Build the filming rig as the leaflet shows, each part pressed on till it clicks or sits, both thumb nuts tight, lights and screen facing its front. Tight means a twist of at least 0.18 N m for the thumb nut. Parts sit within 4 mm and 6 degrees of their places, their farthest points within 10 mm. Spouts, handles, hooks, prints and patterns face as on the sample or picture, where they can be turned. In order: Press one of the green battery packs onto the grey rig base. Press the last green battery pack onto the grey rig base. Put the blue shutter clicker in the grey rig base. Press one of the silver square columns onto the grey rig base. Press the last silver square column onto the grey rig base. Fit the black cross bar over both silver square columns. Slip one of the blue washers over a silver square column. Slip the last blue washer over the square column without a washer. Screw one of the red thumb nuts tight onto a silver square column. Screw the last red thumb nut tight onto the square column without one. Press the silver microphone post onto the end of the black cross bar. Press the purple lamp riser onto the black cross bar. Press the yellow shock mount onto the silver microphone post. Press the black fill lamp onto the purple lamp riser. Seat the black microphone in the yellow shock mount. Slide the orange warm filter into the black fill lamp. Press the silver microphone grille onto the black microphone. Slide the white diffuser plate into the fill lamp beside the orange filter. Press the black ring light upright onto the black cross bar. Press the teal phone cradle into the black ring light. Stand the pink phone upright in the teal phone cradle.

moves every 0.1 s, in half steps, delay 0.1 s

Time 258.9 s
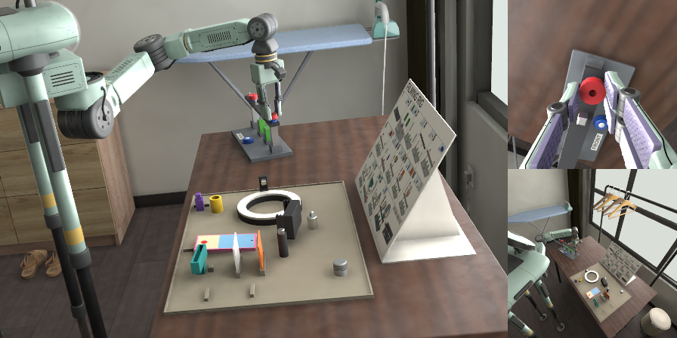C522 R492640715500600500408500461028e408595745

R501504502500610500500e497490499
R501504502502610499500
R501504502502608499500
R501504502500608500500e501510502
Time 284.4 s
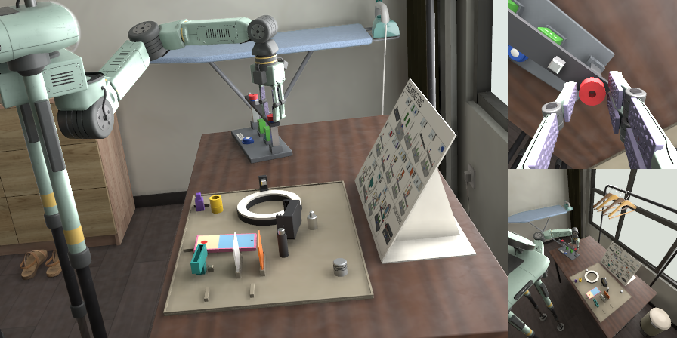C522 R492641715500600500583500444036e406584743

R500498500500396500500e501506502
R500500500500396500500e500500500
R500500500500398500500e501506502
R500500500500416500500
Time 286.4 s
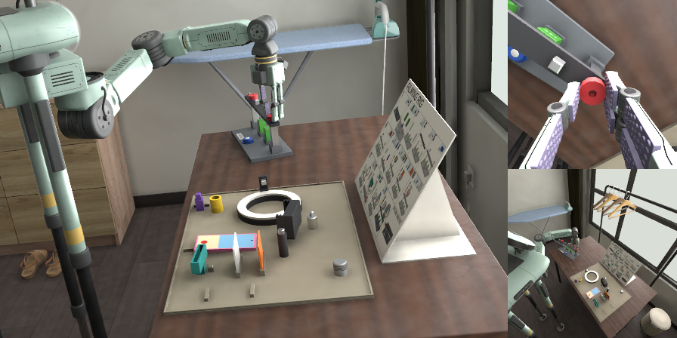C522 R492641715500600500569500428028e407591745

R500502500500602500500
R500502500500602500500
R500502500500600500500
R500502500500602500500
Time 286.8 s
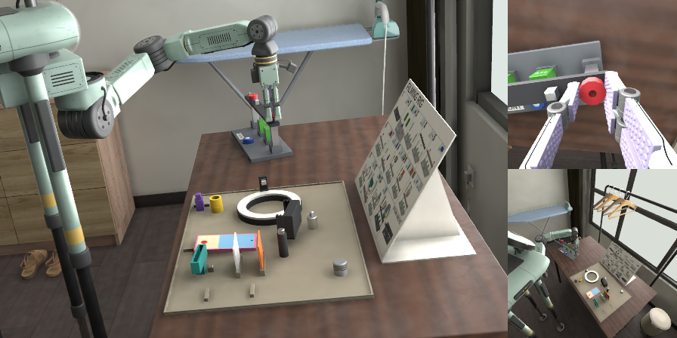C522 R492641715500600500499500400028e408595746

R500500500502600499500e500496500
R500500500502600499500
R500500500500602500500
R500500500502600499500
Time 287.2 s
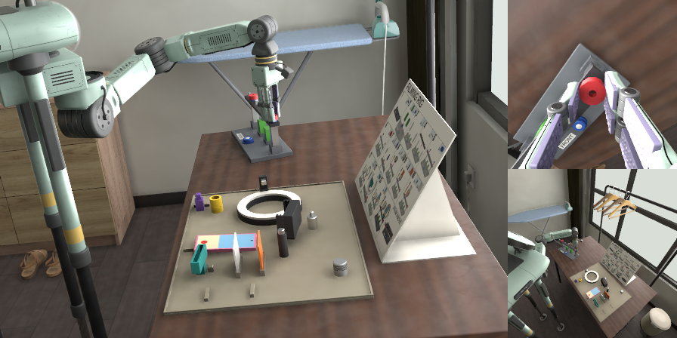C522 R492641715500600500430500429028e409596746

R500500500502602499500e497492499
R500500500502604499500e495480498
R501500502502604499500
R501500502500604500500
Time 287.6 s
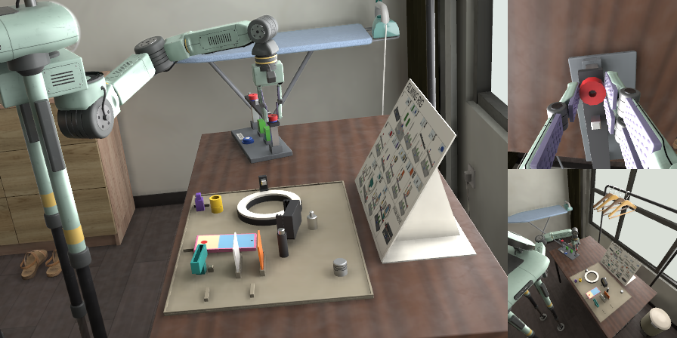C522 R492642715500600500400500499028e409596745

R501500502500600500500
R500500500502600499500e496490500
R500500500500596500500e493482498
R501500502500582500500
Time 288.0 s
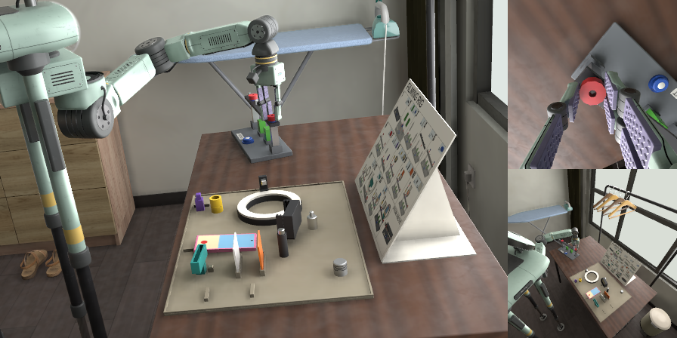C522 R492642715500600500427500569028e409597746

R501500502500558500500
R501500502500532500500
hold
hold
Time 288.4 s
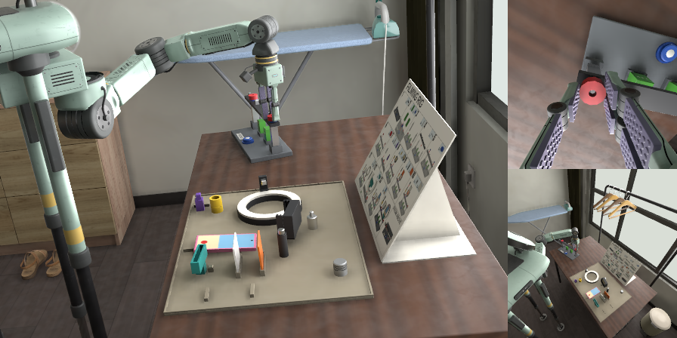C522 R492642715500600500456500590028e409596745

R501500502499522498500
R501500502501542497500
R500500500502540499500
R498500501500530500500
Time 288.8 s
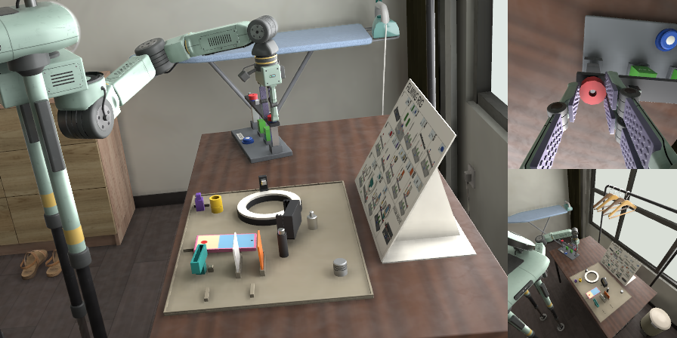C522 R492642715500600500473500596028e409597746

R499500503500518500500
hold
R501500502
hold
R501500502500506500500
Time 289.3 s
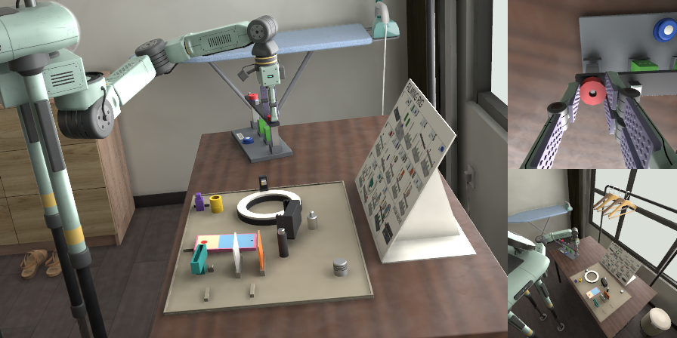C522 R492642715500600500482500598027e409598746

R501500502500526500500
R501500502502546499500
R501500502502546499500
R501500502500536500500
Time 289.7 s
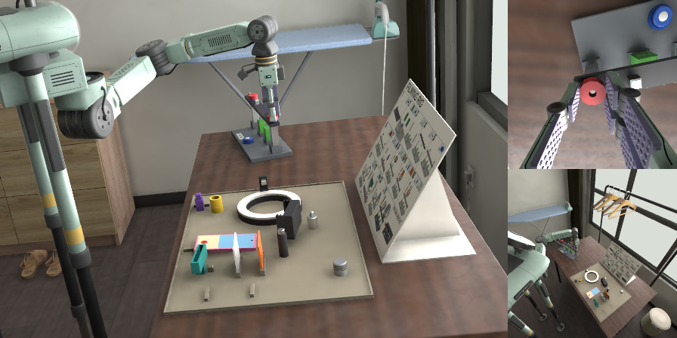C522 R492642715500600500503500600028e409598746

R501500502500522500500
hold
hold
R501500502500504500512
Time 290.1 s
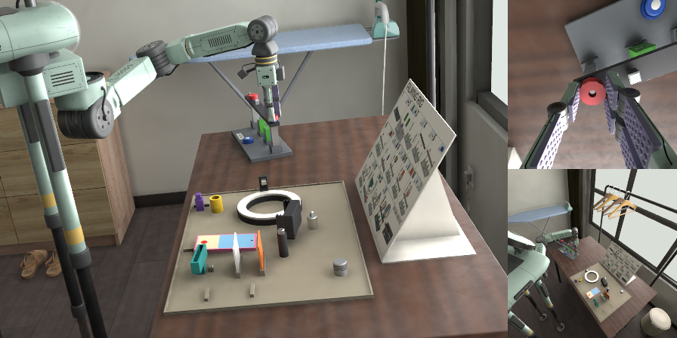C522 R492642715500600500515500599028e409599746

hold
hold
hold
R499498498
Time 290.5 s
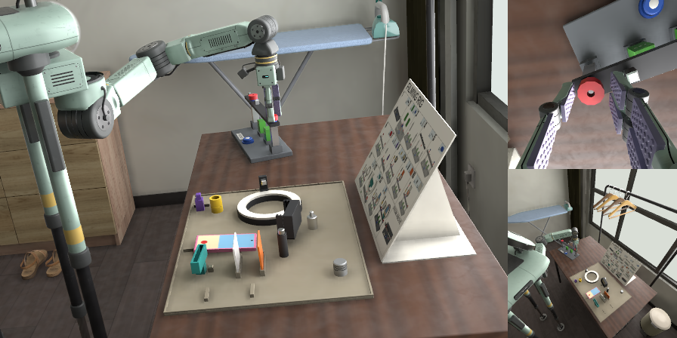C522 R492642715500600500516500599040e409599746

R499484498
R501466497500498500497
R503456486
R505456468502496499500
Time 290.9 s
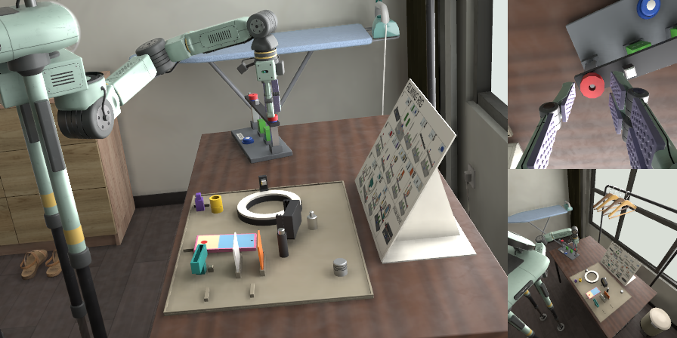C522 R492637714500600500515500599038e410597745

R508466437500492500500
R511478410500490500500
R513488394500490500500
R514496392500488500500
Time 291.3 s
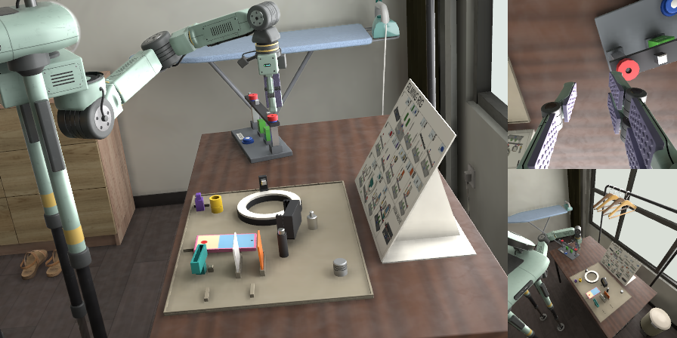C522 R494630699500600500510500600037e415592741

R514502392500488500500
R514506392500488500500
R514508392498488501500
R515510389498488501500
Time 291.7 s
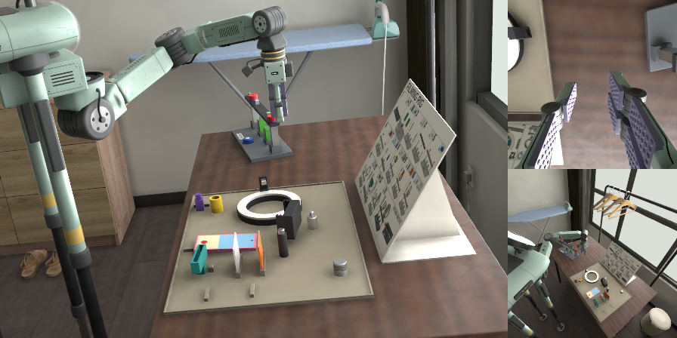C522 R497631675500600501500499600037e427589731

R516512391499488498500
R514516392499488498500
R514516392497488499500
R514516392498488501500
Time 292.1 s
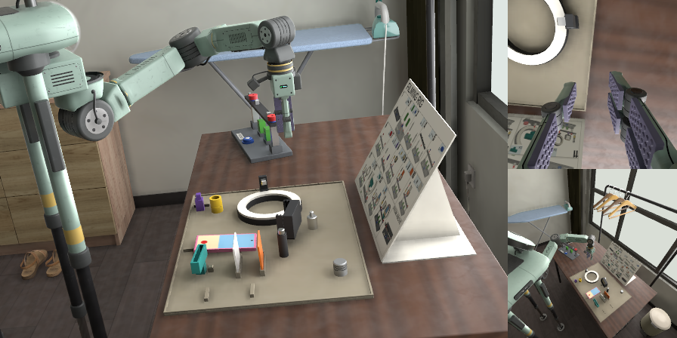C522 R501633651500600500491500600037e440588718

R514518392500488500500
R513520394499490498500
R513520394499490498500
R514522396499488498500
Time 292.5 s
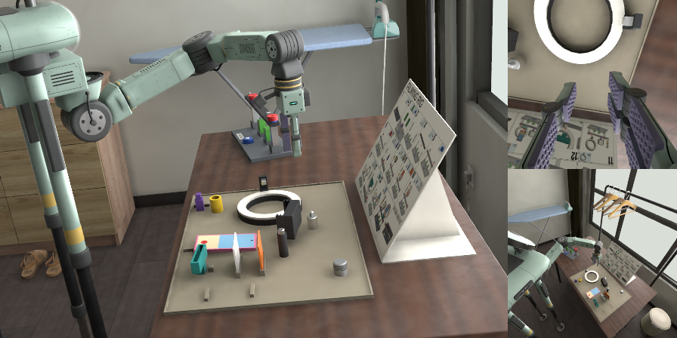C522 R504638627500600500483499598037e450588701

R514526392499488498500
R516528395497488499500
R514530403497490499500
R512532414499490498500
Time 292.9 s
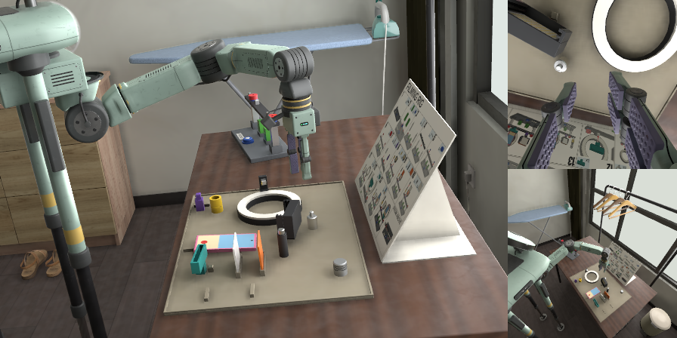C522 R507643604500600500474500596037e457591681

R508534441
R504536471500498500500
R503538490
R502536499
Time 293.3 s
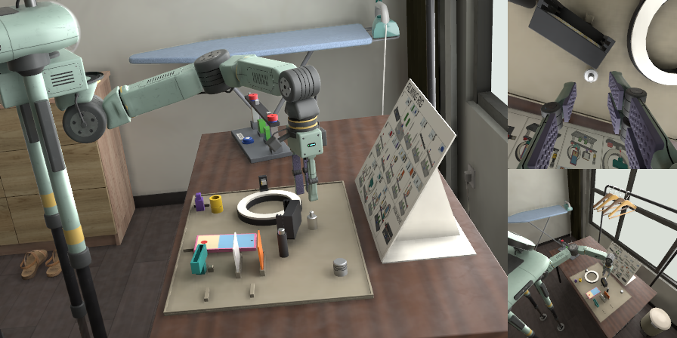C522 R509651593500600501470499595037e460595668

R500522500
hold
hold
hold
R501512502497498499500
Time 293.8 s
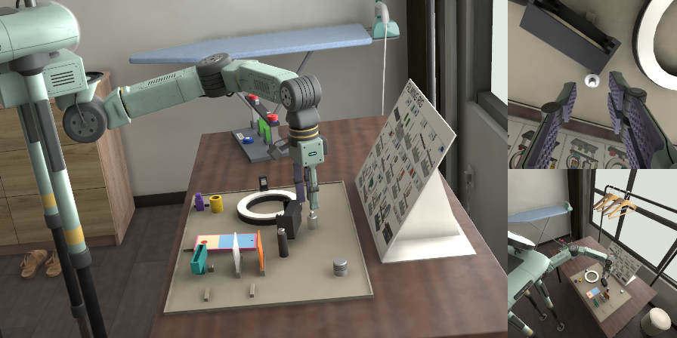C522 R509655592500600501470499595037e460598669

R503526501
R503542501
R500552500
R500544500
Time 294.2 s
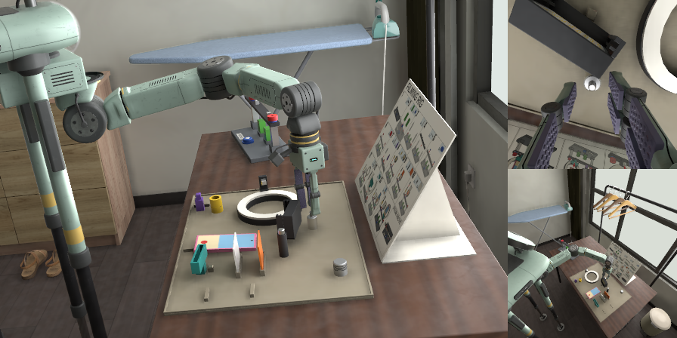C522 R509660593500600499469501595037e461600670

R500530500
R500514500
R500504500
R500500500
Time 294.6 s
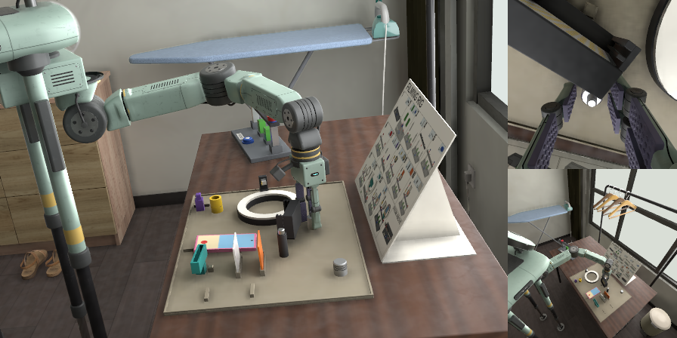C522 R509667593500600499469501595037e461604670

R500500500500500500476
hold
hold
hold
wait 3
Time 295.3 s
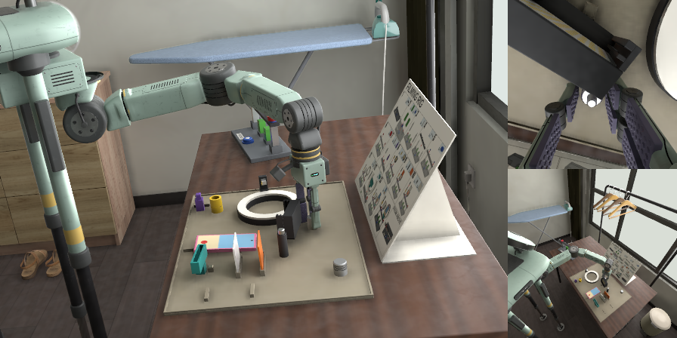C522 R509667593500600499469501595027e461604670

hold
hold
hold
hold
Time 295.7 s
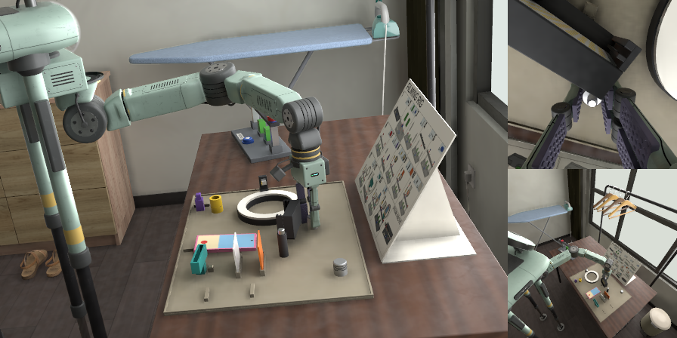C522 R509667593500600499469501595021e461604670

hold
hold
hold
R500482500
R500462500
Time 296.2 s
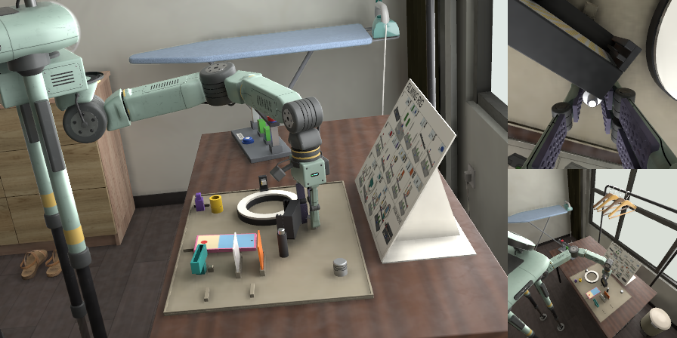C522 R509667593500600499469501595021e461604670

R500432500
R500412500
R498414501
R498426505500498500500
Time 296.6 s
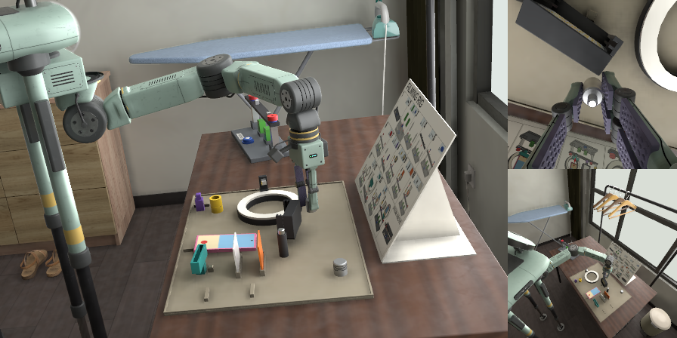C522 R509654593501600499469501595021e460597670

R495444526500492500500
R492454552501484502500
R487462578501478502500
R485468596500472500500
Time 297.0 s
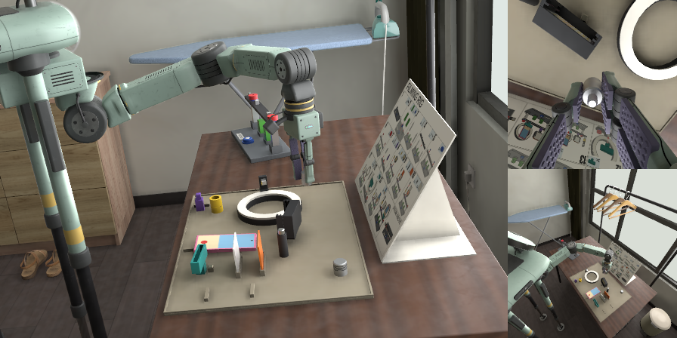C522 R508640599501600499463501593021e458590674

R482472605500468500500
R481476608501468502500
R481480608501468502500
R482482610501468502500
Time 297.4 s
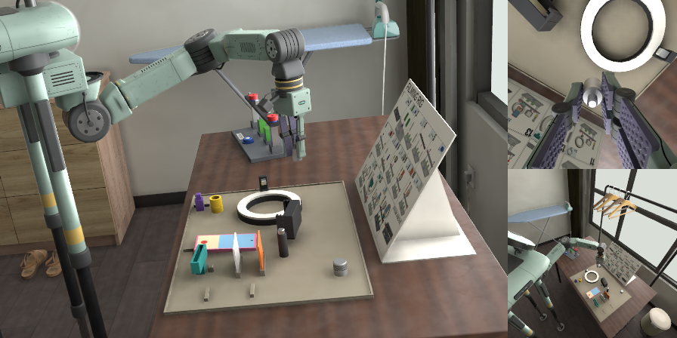C522 R504634620501600499443501582021e452585694

R482484610501468502500e450480581
R482488610501468502500
R482488610501468502500
R481488608501470502500
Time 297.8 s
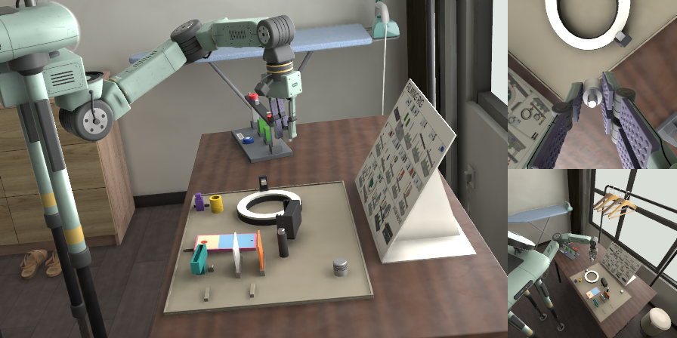C522 R500630645501600500425501566021e441581713

R483488607501470502500
R484490609500468500500
R481492608500468500500
R481492608501468502500
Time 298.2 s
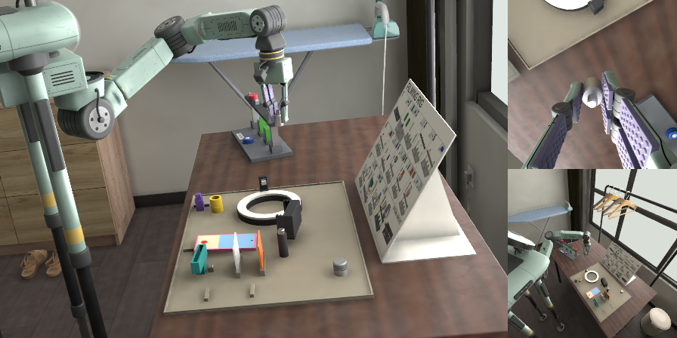C522 R496628669501600499411501546021e428580727

R482492610501468502500
R481492608503468501500
R481494606502468499500
R482494610500468500500
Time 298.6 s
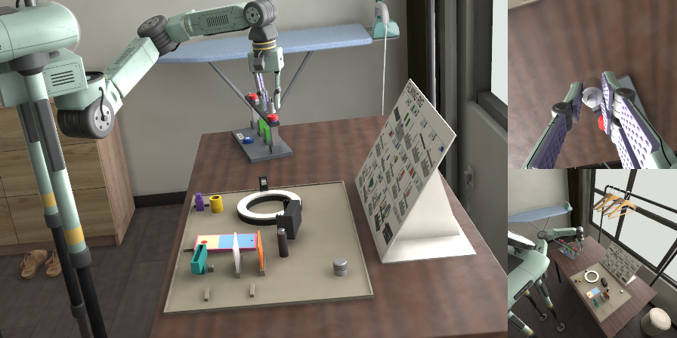C522 R492626693500600500403500523021e414580737

R483496612500468500500
R482498610501468502500
R481498608503468501500
R482498605502470499500
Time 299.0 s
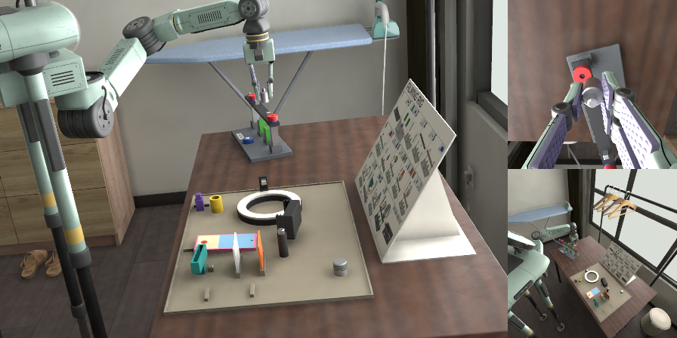C522 R487625717500600499400500499021e402581743

R482500610502468499500
R481500612500468500500
R482502610500468500500
R483504607502468499500
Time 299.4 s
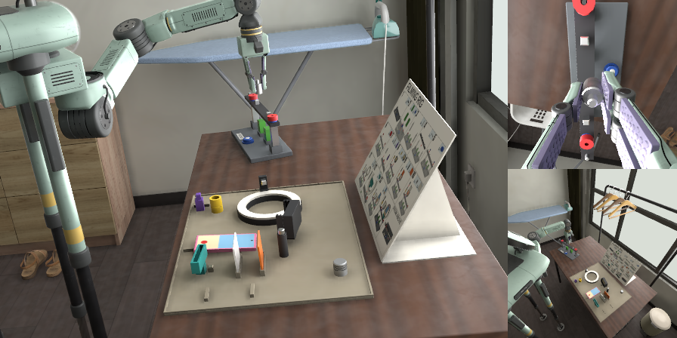C522 R483625741500600500403500475021e395582746

R482506610503468501500
R482506610500468500500
R481510608502468499500
R482516605502470499500
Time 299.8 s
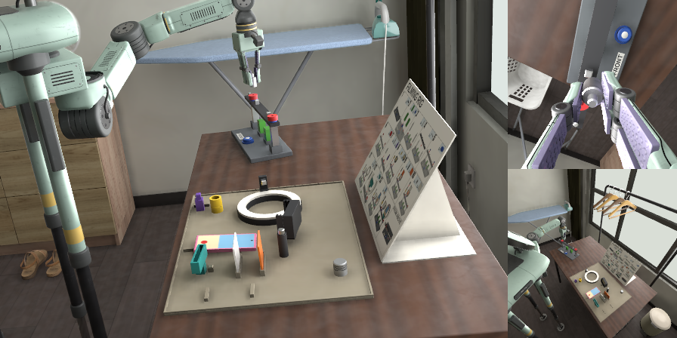C522 R479626765500600499412500452021e393584747

R485524596503472501500
R488530582503476501500
R493532550502484499500
R497530520
